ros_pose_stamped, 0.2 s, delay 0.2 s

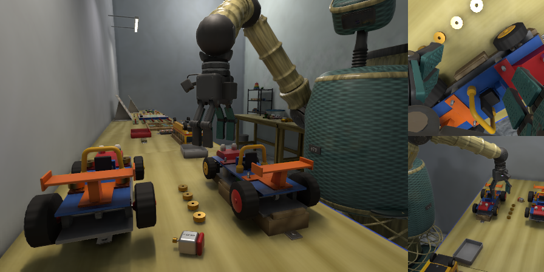R 625 180 147, 1 -1 -100, -75 -66 0, 87. Camera 758 681 246, -21 -96 -18, -98 21 0
pose: {position: {x: 0.6251, y: 0.1795, z: 0.1467}, orientation: {x: 0.912, y: -0.410, z: 0.004, w: 0.001}}
gripper: {position: 0.0869}

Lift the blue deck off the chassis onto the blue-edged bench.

pose: {position: {x: 0.5498, y: 0.2152, z: 0.1584}, orientation: {x: 0.782, y: -0.623, z: 0.002, w: 0.002}}
gripper: {position: 0.1031}
